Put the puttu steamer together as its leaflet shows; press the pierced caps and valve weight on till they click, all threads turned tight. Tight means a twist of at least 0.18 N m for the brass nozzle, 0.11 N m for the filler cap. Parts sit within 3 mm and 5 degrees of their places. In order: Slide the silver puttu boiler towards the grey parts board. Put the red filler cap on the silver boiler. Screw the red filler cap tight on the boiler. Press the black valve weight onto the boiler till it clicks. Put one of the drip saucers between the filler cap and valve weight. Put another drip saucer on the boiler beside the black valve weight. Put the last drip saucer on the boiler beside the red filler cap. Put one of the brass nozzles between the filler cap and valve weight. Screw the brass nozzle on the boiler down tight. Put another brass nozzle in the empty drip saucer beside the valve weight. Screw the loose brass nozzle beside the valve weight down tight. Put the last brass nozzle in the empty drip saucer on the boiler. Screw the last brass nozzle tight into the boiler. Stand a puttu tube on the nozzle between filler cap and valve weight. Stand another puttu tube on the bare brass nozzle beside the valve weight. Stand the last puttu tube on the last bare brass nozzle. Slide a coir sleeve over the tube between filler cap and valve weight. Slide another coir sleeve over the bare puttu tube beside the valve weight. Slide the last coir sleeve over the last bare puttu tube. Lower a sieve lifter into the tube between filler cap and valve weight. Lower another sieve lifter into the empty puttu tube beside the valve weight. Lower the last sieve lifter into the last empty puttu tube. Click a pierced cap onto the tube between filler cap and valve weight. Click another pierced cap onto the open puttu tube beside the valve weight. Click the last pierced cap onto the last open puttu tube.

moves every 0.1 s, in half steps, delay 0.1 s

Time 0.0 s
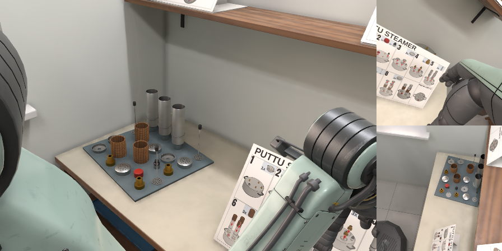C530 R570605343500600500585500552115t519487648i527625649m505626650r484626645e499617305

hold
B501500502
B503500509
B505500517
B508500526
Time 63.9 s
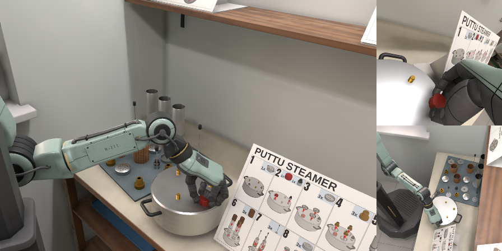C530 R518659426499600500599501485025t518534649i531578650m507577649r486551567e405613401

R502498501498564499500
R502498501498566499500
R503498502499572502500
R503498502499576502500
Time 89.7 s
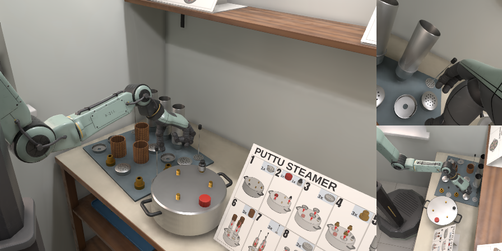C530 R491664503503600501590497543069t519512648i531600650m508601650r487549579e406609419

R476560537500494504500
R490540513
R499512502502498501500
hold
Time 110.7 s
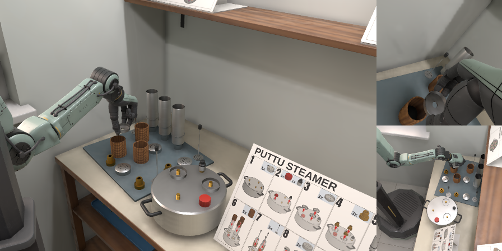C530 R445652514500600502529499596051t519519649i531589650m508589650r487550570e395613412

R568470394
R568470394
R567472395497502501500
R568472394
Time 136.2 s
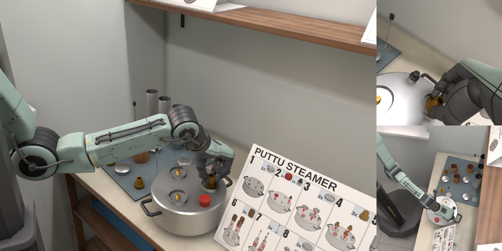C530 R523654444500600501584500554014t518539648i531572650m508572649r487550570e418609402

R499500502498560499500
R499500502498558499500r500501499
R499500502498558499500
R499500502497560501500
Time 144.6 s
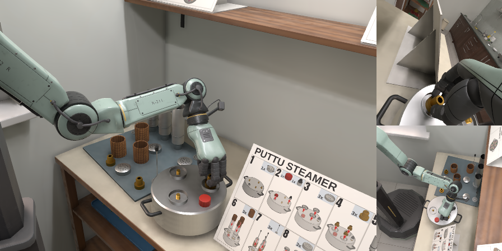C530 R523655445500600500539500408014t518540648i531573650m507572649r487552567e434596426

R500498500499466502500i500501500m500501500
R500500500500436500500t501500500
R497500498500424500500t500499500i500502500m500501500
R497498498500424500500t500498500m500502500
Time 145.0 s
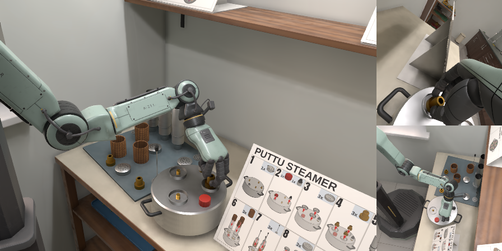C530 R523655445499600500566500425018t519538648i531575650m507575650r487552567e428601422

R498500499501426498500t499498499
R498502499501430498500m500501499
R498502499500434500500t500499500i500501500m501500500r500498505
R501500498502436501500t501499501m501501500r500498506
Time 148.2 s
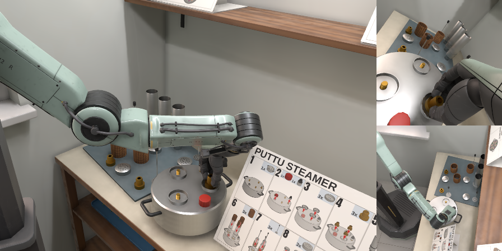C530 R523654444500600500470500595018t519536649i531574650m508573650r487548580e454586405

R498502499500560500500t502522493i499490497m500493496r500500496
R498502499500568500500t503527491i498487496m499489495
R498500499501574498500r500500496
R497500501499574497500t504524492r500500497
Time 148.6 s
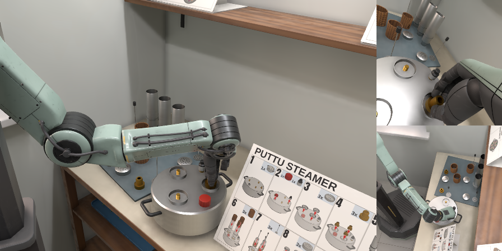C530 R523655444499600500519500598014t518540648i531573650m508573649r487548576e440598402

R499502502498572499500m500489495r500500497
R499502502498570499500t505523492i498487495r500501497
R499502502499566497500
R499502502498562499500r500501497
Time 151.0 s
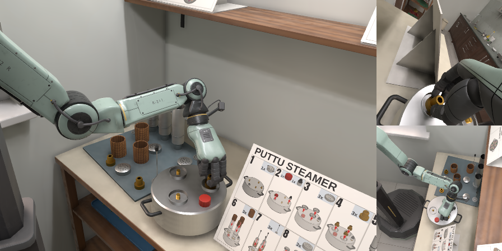C530 R523655445500600500538500408013t519540648i532573649m508573649r487551568e434596426

R502500501500498500500t499500500i500501500m500501500
Rt500499500
R500500500500496500500m500501500
R500500500500468500500t501500500i500501500m500501500
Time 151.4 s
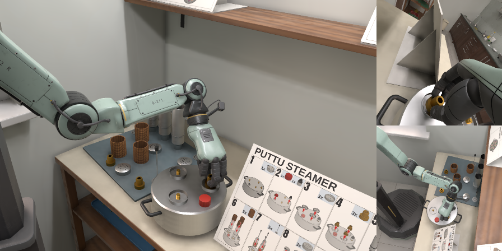C530 R523655445500600500539500408017t517538648i532574650m508575649r487551568e434596426

R500500500499436502500t501498500i500503500m500503500
R497500498500424500500
R498500496500424500500t500498499i500501500
R498500496500424500500r500500501
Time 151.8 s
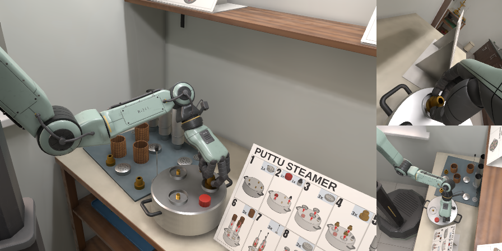C530 R523655445500600500576500435022t518536648i532577650m508577649r487551568e425603419

R498500499503428499500t500499500i499500500m500499500r500498505
R500502500503434499500t501499501i499501500r500499506
R501502498500436500500m501500500r500499506
R499500497500438500500m500501500r500499506
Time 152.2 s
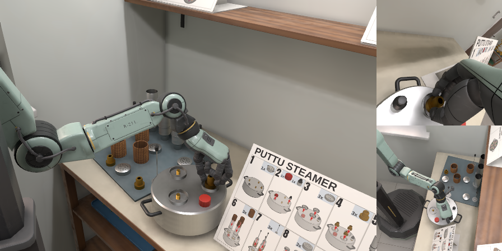C530 R523655445500600499599500483023t519535648i531577650m508577649r487550573e416609410

R499500497503440499500r500499506
R499500497503442499500r500499504
R499500497502442501500
R500500500502440501500
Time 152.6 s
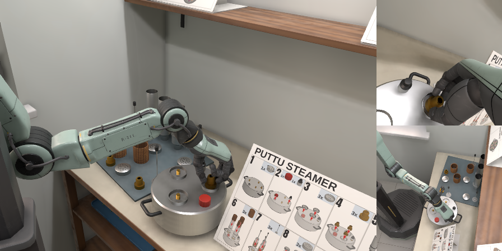C530 R523655444500600499597500523024t519535649i531577650m508578649r487549579e414610405

R500502500502440501500
R501502498500442500500
R501500498502440501500r500500501
R501498498502436501500
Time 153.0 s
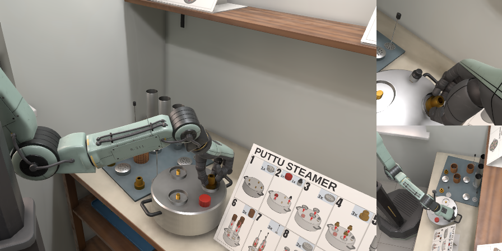C530 R523655444501600499573500568024t519535649i531577650m508578649r487549579e419609402

R501500498501432503500
R503500499501430503500
R503500499501428503500
R500500500501426503500
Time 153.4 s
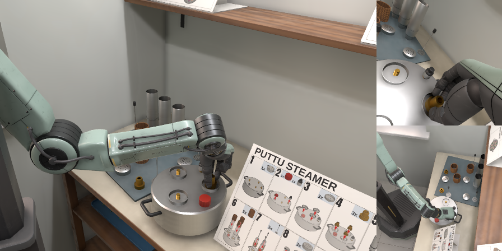C530 R523655444501600500529500596024t519535649i531577650m508578649r487549580e432603401

R500498500501430503500
R500498500499438502500
R500498500499442502500
R500498500499446502500
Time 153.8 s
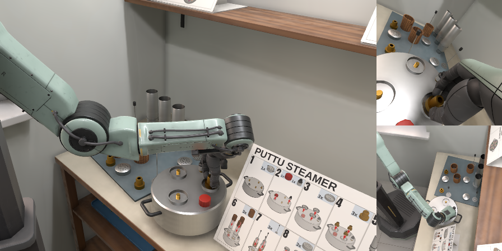C530 R523655444500600500478500598024t519535649i531577650m508578649r487549580e448592403

R500498500500466500500
hold
hold
hold
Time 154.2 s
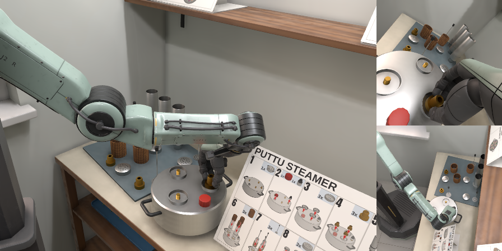C530 R523655444500600500458500591024t519535649i531577650m508578649r487549580e457583405

hold
R500500500499498502500t500502500
Rt500505500i500496500m500496500
R500500500500500500500t500505500
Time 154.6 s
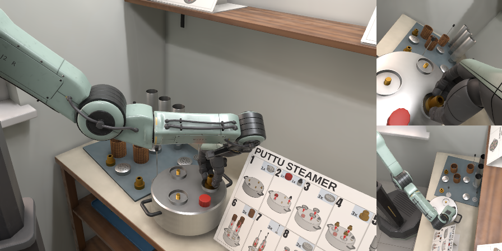C530 R523655444500600500458500591023t519536649i531577650m508578649r487549580e457583406

R500500500500506500500t500505500i500496500m500496500
R498500499500526500500t500500499i500501500m500496500
R498500499500546500500i500501500m500496500
R497500501501556498500t501505499i499497500m500499500
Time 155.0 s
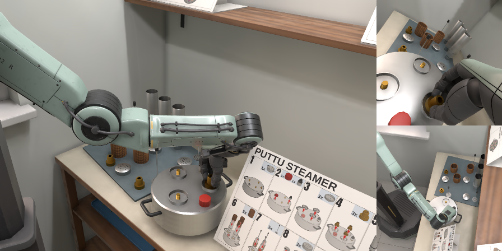C530 R523655444499600499470500596018t519538649i531575650m508574650r487549580e455585405

R498500499501562498500t502516496i499492498m500495497r500500497
R498500499500568500500t503525492i498488496m500492495r500500496
R497502501500574500500t504527491i498487496m500490495
R496500502501574498500i498487496r500500496
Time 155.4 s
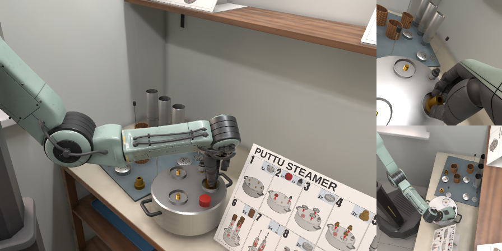C530 R523655444499600500519501598014t518540648i531574650m508573649r487549577e440598402

R496500502501572498500t505525491
R498500503498570499500m499490496r500500497
R498500503498566499500t506525491r500501497
R498500503499562497500
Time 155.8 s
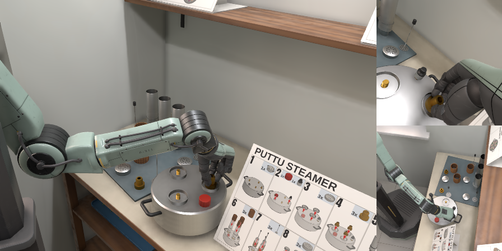C530 R523655444499600500567501574014t517541648i532574650m508573649r487549573e424606402

R500500504499560497500r500501497
R500500504500558500500
R500500504500558500500t506525491i497487495r500501497
R500500504498560499500
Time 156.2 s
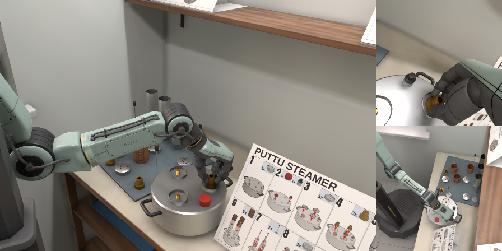C530 R522655444499600500593501536014t518541648i532574650m508573649r487550570e416610403

R500500504498560499500
R501500505498560499500t506525491r500501499
R502500504498560499500
R502500504498562499500
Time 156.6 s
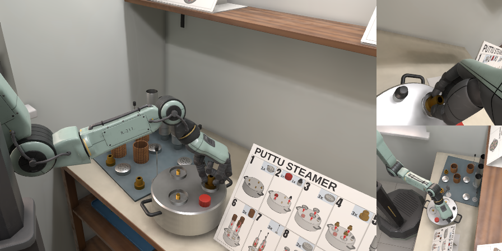C530 R522655444499600500600501491014t518541648i531574650m507572649r487551568e414610407

R502498504498566499500
R502498504498570499500
R504500505500572500500
R505500503500576500500
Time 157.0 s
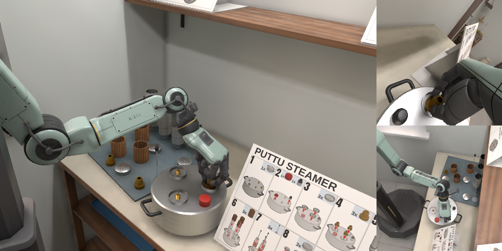C530 R522655445500600500582500443014t519541648i531574650m507572649r487552568e419607414

R505500503499578502500
R505498503497574501500
R503498502497546501500
hold
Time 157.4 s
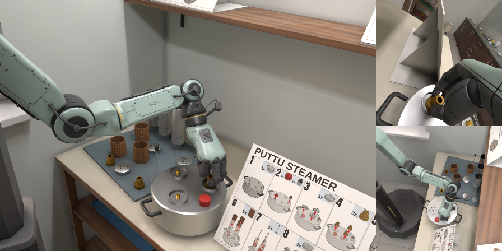C530 R522655445500600500541500409014t518541648i531574650m507572649r487552568e432598425

hold
Rt505519494i498490497m500493497
R504498500500498500500t501506498i499496499m500498499
Rt499500500i500501500m500501500
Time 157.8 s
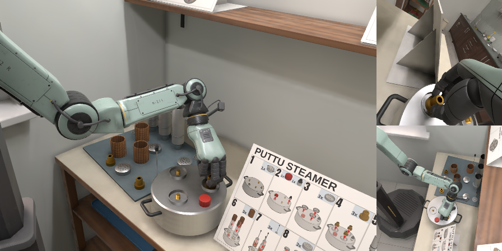C530 R522655445500600500538500408014t519541648i531574650m507572649r487552568e434596426

R503498499500496500500t500499500
R502500501500468500500i500501500m500501500
R500500500500436500500t501500500i500501500m500501500
R498500499500424500500t501498500i500503500m500503500
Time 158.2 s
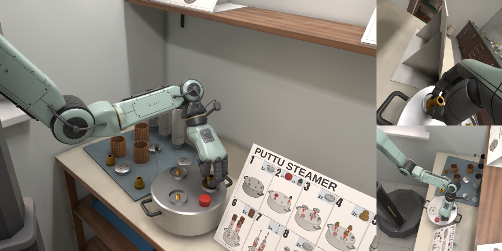C530 R523655445499600500554500416018t518538649i531575650m507575650r487552568e431598424

R497500498501426498500i500502500
R498500499501428498500i500501500
R499502497500430500500t500498500r500499503
R501500498502434501500m501500500r500498507
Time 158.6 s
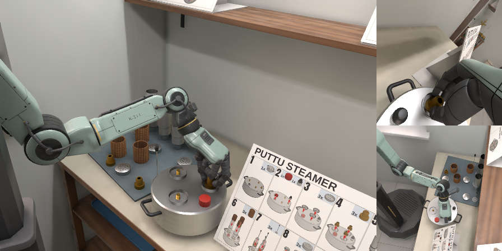C530 R523655445500600499591500458022t519536649i531578650m507577649r487551568e419607414

R500500500503438499500t501499500r500497508
R498500499503440499500r500498508
R498502499500440500500r500499505
R499502497500440500500r500500503
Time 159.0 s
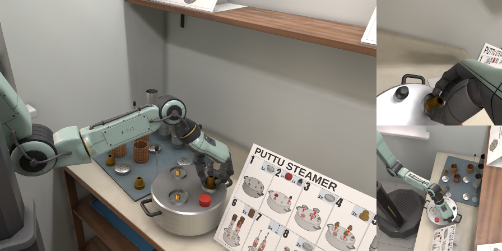C530 R523655445500600499600501505024t519535649i531577650m508577649r487548577e414610407

R501500498503442499500m500501500
R501500498503442499500r500500501
R501500498502440501500
R501500498501440503500
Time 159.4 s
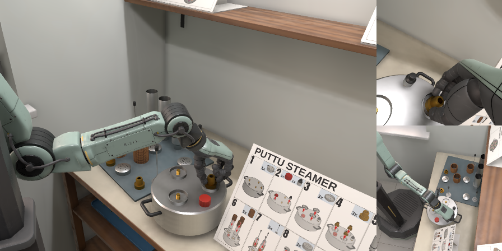C530 R523655444501600499587500549024t519535649i531577650m508578649r487548579e415610404

R501500498502440501500
R500500500502436501500
R500500500501434503500
R503500499501432503500
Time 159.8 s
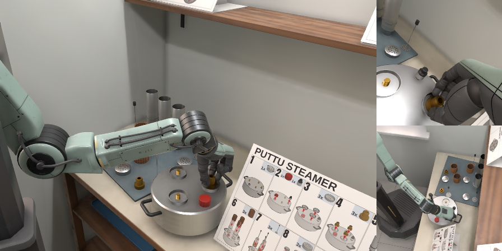C530 R523655444501600499555500584024t519535649i531577650m508578649r487548579e424607402

R500500500501450503500
R500498500501478503500
hold
hold
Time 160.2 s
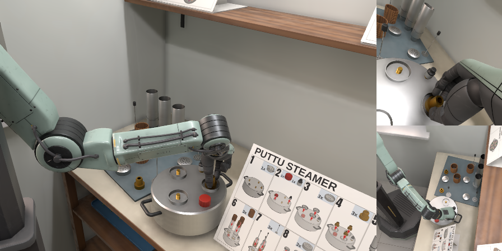C530 R523655444500600500528500596024t519535649i531577650m508578649r487548579e434601401

hold
hold
Rt500503500i500498500m500499500
R500500500500498500500t500506500i500495500m500496500
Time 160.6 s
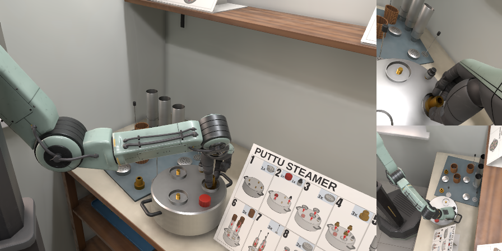C530 R523655444500600500528500596024t519535649i531577650m508578649r487548579e434601401

hold
R498500499500506500500t500501500i500495500m500496500
R498506499500532500500i500499499m500496500
R497510501500558500500t500502499i499498499m500501500
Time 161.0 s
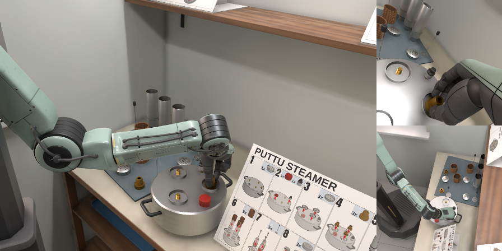C530 R523655444500600500533500594018t519538649i531574651m508574650r487548579e434601401

R496514500500568500500t501510498i499496499m500499500r500500499
R496516500500566500500t502517495i499493498m500497498r500500496
R496520500500562500500t503521493i499491497m500493498
R497522501499560502500t503520494r500500496
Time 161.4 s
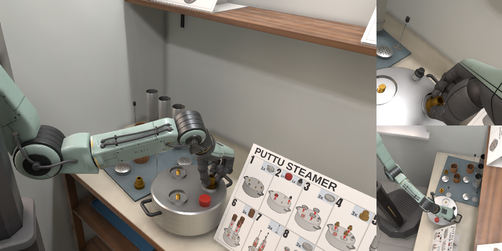C530 R523656444500600501574499568015t519539649i531573650m508573648r487548577e422607402

R497524501496560502500m499494499r500500497
R496524502496558502500r500500497
R496524502499558502500t502520494r500500497
R497524501499558502500r500501497
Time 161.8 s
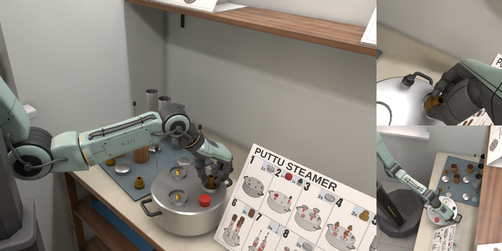C530 R523656444501600501596499529015t518538649i531572649m508572648r487548573e415610404

R497522501498558503500
R499522502500560504500r500501497
R499522502500560504500
R499522502498560503500
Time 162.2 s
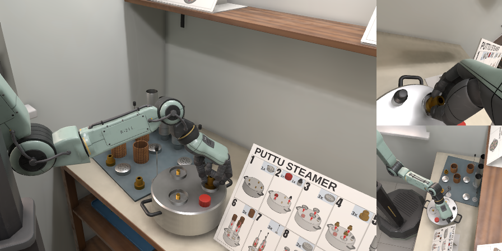C530 R523656444501600501599499484015t518538649i531572649m508572648r487549570e414610408

R499522502498564503500i498492498r500502498
R499522502500570504500
R499522502500572504500
R499522502500576504500
